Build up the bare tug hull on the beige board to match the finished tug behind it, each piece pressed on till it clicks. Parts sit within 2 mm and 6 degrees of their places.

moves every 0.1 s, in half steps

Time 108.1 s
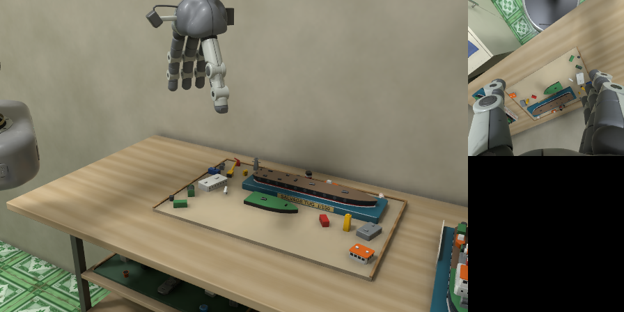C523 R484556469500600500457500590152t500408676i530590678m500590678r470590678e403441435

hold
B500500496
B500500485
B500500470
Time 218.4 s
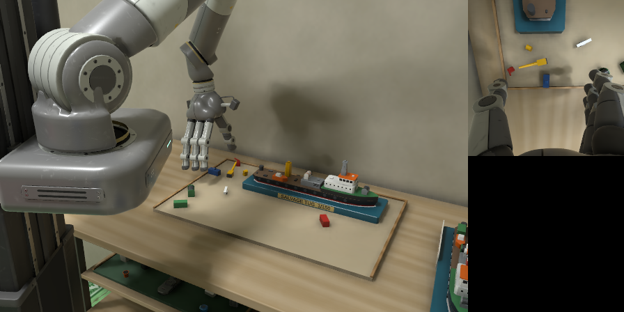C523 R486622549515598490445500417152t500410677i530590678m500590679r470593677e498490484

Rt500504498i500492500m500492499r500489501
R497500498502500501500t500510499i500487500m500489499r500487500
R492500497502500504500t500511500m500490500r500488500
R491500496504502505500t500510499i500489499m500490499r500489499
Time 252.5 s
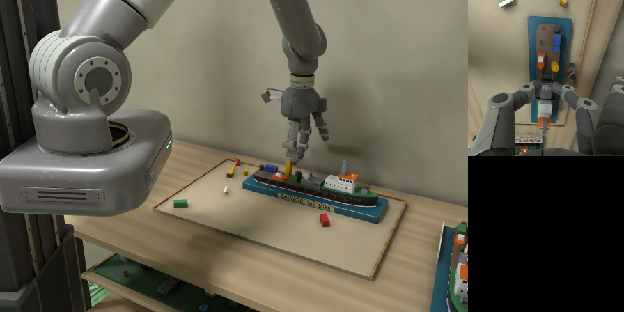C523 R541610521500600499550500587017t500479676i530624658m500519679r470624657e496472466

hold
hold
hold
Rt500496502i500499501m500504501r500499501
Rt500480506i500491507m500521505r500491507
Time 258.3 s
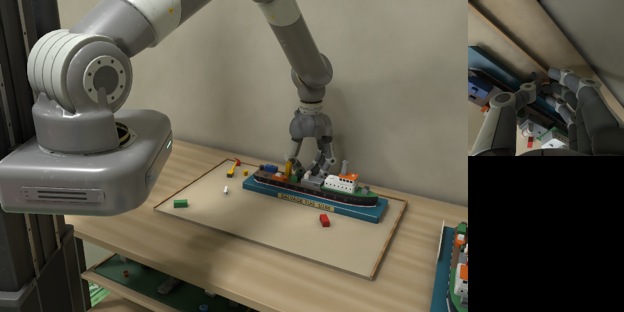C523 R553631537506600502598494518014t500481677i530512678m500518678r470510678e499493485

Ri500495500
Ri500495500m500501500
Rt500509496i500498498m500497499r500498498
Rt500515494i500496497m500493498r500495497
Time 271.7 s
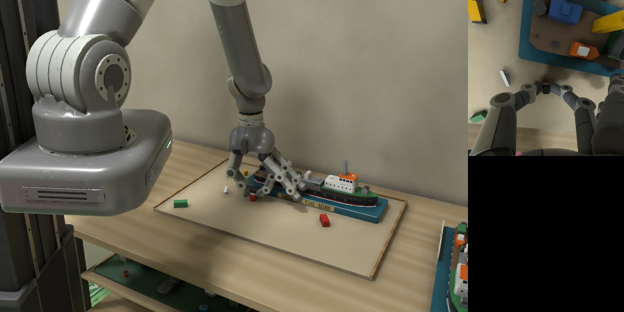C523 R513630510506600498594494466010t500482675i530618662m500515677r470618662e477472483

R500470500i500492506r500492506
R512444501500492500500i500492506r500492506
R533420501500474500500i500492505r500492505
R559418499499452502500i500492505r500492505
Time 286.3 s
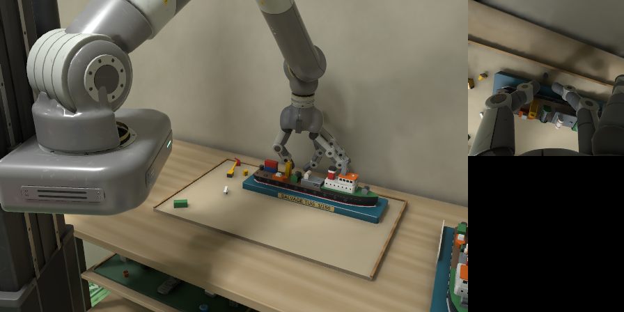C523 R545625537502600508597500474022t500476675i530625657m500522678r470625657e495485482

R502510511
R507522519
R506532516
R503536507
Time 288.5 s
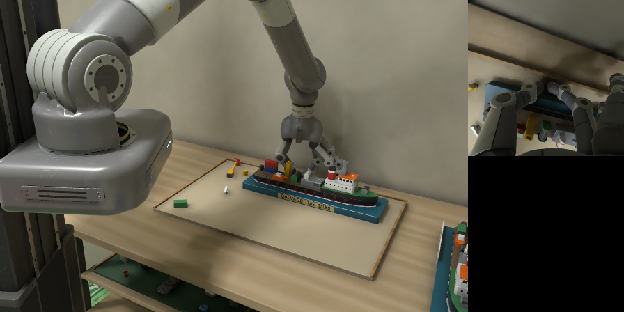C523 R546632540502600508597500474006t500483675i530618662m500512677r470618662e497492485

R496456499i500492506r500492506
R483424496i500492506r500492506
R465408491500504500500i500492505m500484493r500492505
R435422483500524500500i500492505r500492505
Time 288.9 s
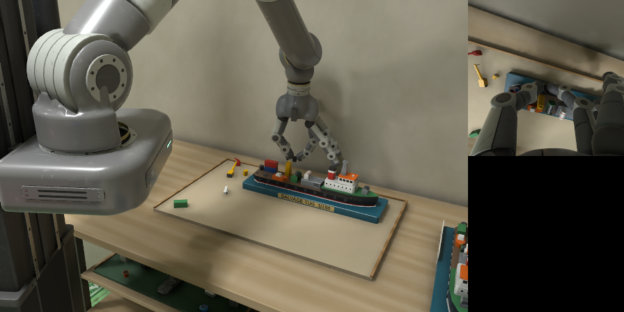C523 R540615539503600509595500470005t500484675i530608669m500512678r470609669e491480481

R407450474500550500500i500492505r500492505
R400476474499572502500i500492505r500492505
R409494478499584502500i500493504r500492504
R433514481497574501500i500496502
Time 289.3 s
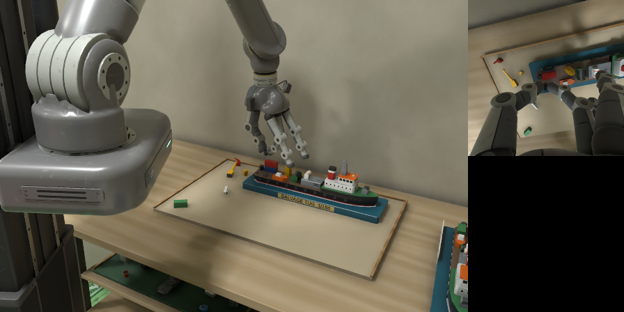C523 R520611533507600507566500424005t500484675i530600675m500512678r470599674e472468481

R453528488497556501500
R477538494500530500500i500499500r500496501
R494542498500508500500
R501532498i500498501
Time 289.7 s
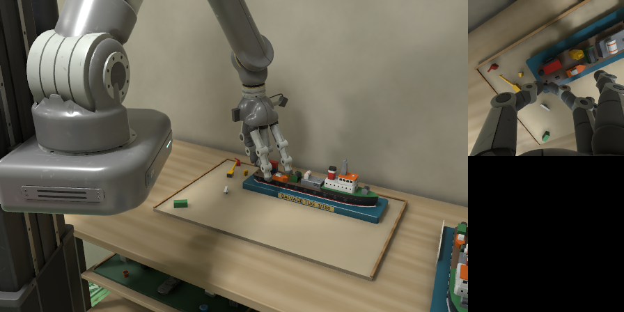C523 R516619532508600504550500413005t500484675i530598675m500512678r470594676e467472487

R500520500i500497501
R498510499
hold
hold
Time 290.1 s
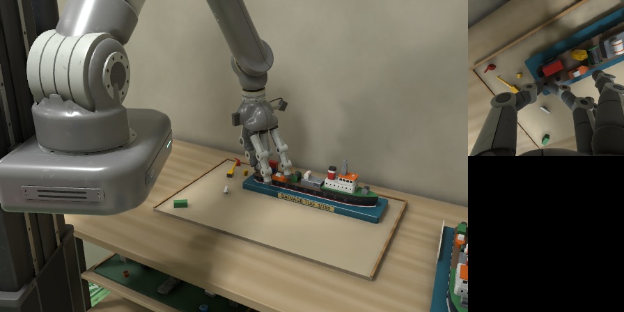C523 R516621532508600504550500413005t500484675i530595676m500512678r470594676e468473488

R504506498499500504500
R505510496502498508500
R505510496
R501508498
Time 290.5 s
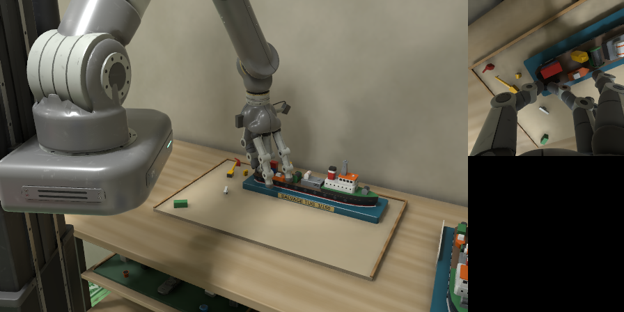C523 R517623532504600505551502414005t500484675i530595676m500512678r470594676e471474487

R498510499
R500510500
R501510498
hold
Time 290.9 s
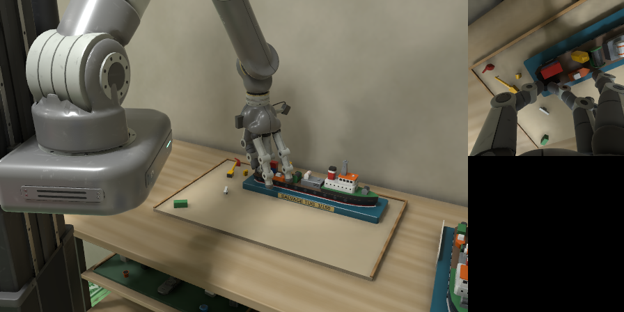C523 R517623532504600505551503414005t500484675i530595676m500513677r470594676e472474487

hold
R501502498
R501498498
R499498497
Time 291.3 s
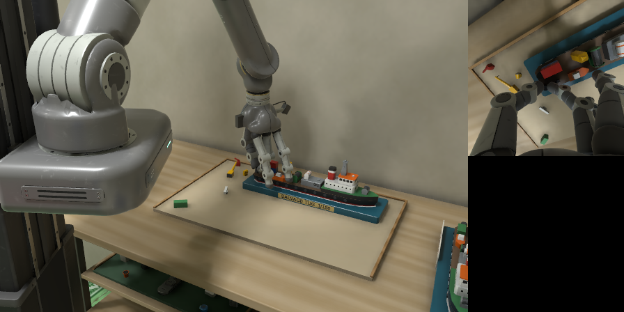C523 R517623532504600505551503414005t500484675i530595676m500512677r470594676e472474487

hold
R501504498
R500508500
R500508500
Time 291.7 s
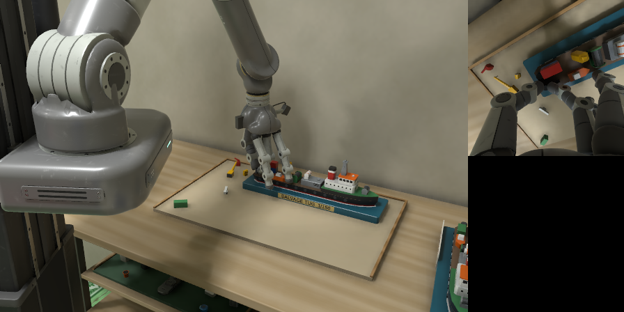C523 R517623532504600505551502414005t500484675i530595676m500512677r470594676e472474487

R498506499
R498506499
hold
hold
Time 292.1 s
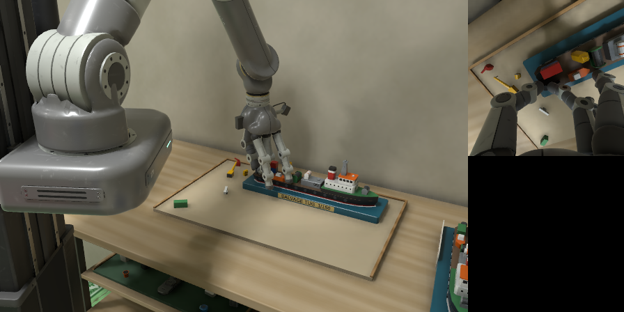C523 R517624532504600505551502414005t500484675i530595676m500513677r470594676e472475488

R499498497
R498494499
R500496500
R502498501
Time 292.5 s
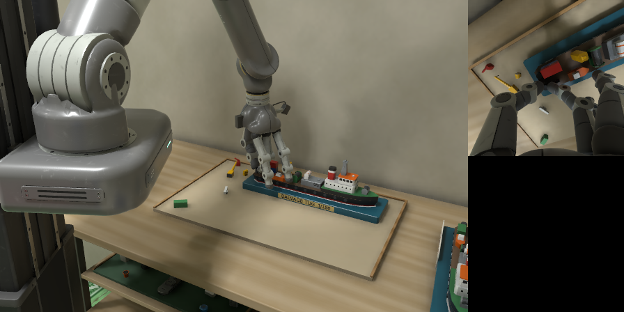C523 R517623532504600505551502414005t500484675i530595676m500512677r470594676e472474487

R502502501
R500506500
R500506500
R500506500
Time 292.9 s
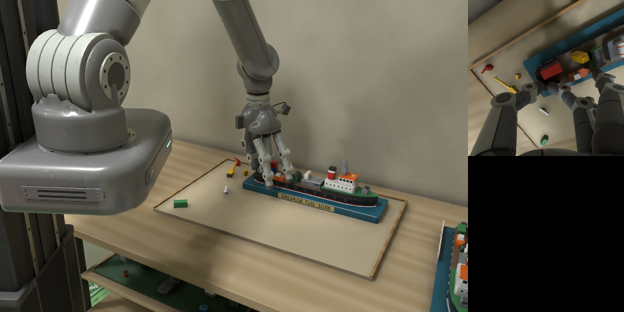C523 R517623532504600505551502414005t500484675i530595676m500512677r470594676e472475488

R500506500
hold
hold
R498498499
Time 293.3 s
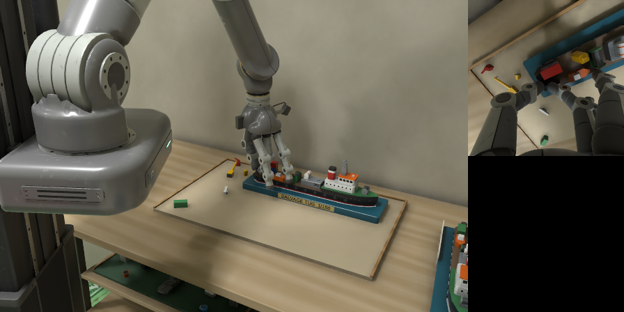C523 R517624532504600505551502414005t500484675i530595676m500512677r470594676e472475488

R498494499
R498494499
R497498501
R497504501
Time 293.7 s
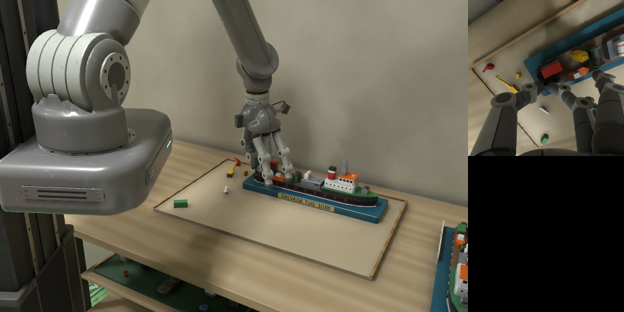C523 R516623532504600505551502414005t500484675i530595676m500512677r470594676e471474487

R498508499
R498508499
R498508499
R498508499
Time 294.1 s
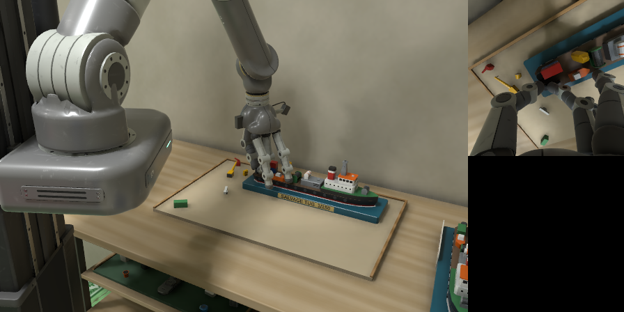C523 R516623532504600505551502414005t500484675i530595676m500512677r470594676e472474488

hold
hold
R498500499
R498496499
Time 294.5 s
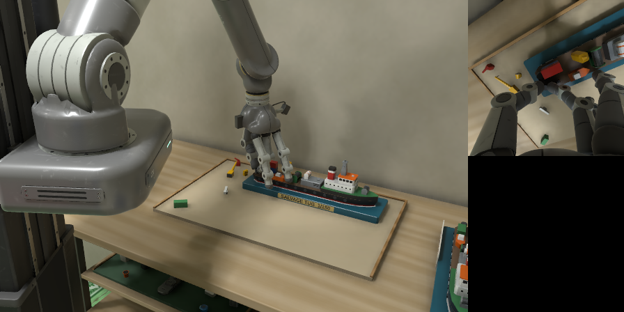C523 R516623532504600505551502414004t500485675i530595676m500512677r470594676e472474487

R500496500
hold
R500504500t500508497m500486494
R500508500t500504499i500503499m500492497r500504499
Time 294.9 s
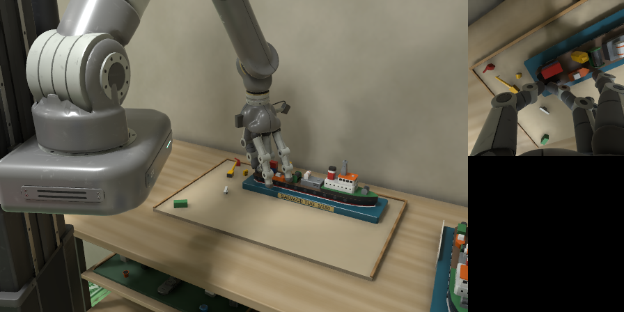C523 R517623532504600505551502414003t500485675i530595676m500511677r470594676e471474487

R500510500t500502500i500508496m500495498r500509496
R498512499i500511494r500512494
R498510499i500511494m500494498r500511494
Ri500509495r500509495
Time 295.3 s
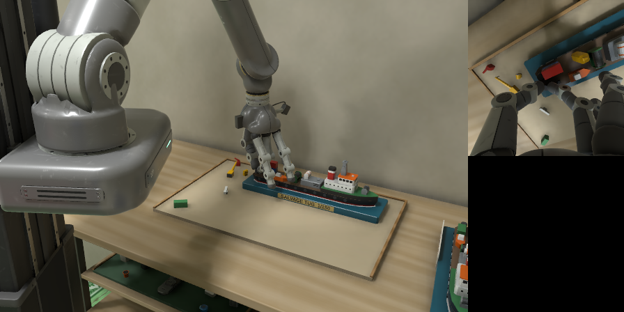C523 R517623532504600505551503414005t500485675i530606670m500513677r470607670e472474488

hold
Ri500504498r500504498
hold
R498500499502500504500
R498492499504502508500i500502498r500500499
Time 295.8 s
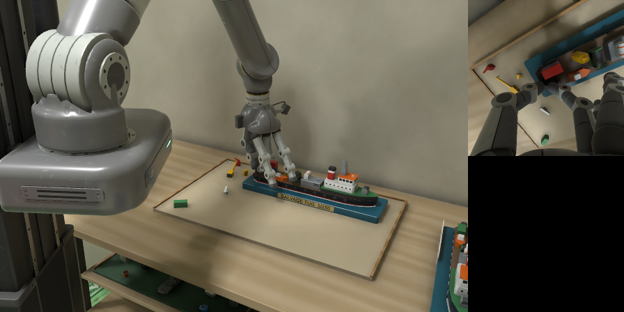C523 R517623532503600506551504414005t500485675i530612667m500513678r470612667e473474487

R498492499506500506500
Rt500503499m500493497
R497496501501500503500t500503499i500499500
Rt500503499i500499501m500494498r500501500
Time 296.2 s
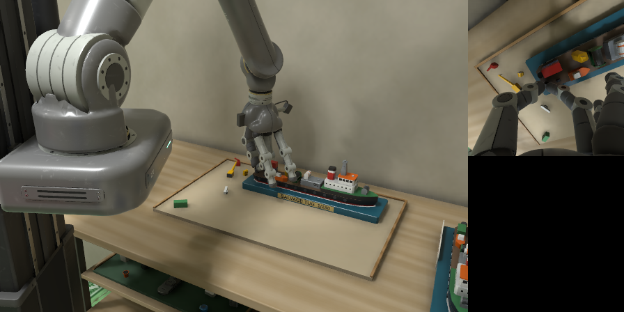C523 R516622532500600508550507414000t500487675i530613666m500510677r470611667e475473485

hold
R499500502m500495499
hold
R499494502t500498500i500503498m500500499r500503498
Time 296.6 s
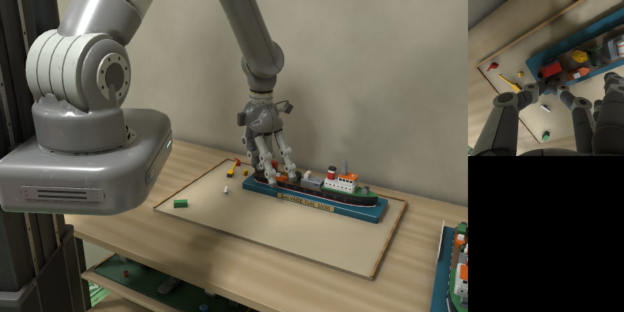C523 R516622532500600508550507414000t500488675i530612667m500509677r470612667e475473485

R499486502t500491501i500508493m500508501r500508494
R499480502t500487501i500512491m500514501r500511491
R500478500i500510492r500510492
R501480498
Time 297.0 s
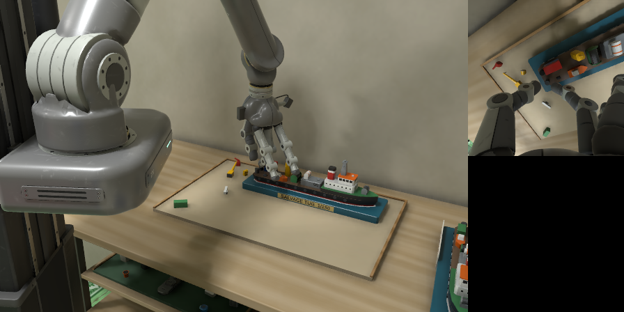C523 R516617532500600508550507414021t500477676i530624658m500521678r470624658e474471483

R501484498
R500490500
hold
hold
hold
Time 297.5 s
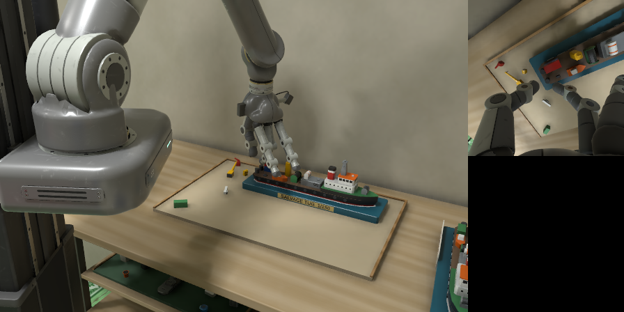C523 R516615532500600508550507414025t500475676i530625657m500523678r470625657e473469482

R505492489498500499500
R509488480494500498500
R511502473490500501500
R513522473487500501500
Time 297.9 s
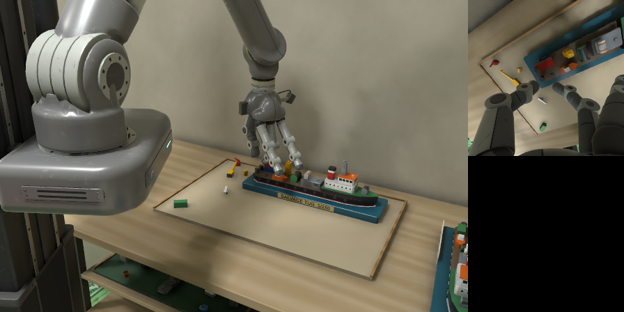C523 R518614528500600504550504414025t500475676i530625657m500523678r470625657e472469482

R512526482
R504516493
R498510499
R498510499
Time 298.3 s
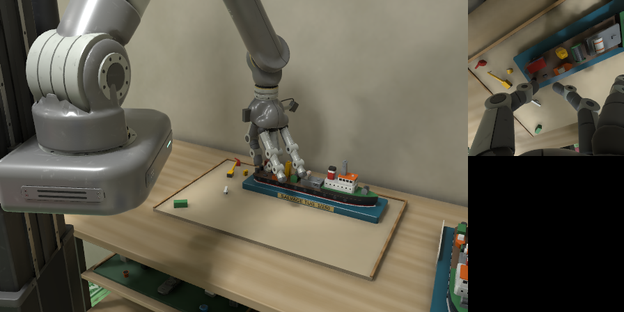C523 R519618526500600501550501413025t500475676i530625657m500523678r470625657e474472485

R500508500
R500504500
hold
R500500500
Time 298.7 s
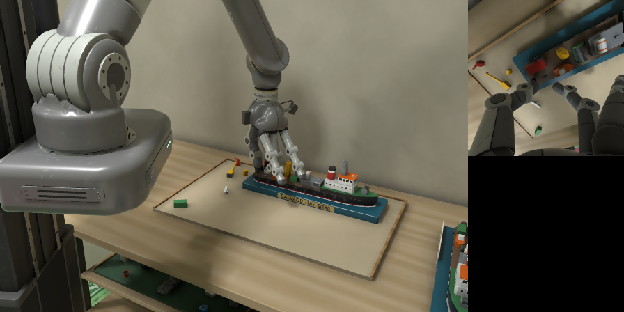C523 R519620526500600501550501413025t500475676i530625657m500523678r470625657e474473485

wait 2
R500502500
R500506500
R500508500
R499512497498500499500
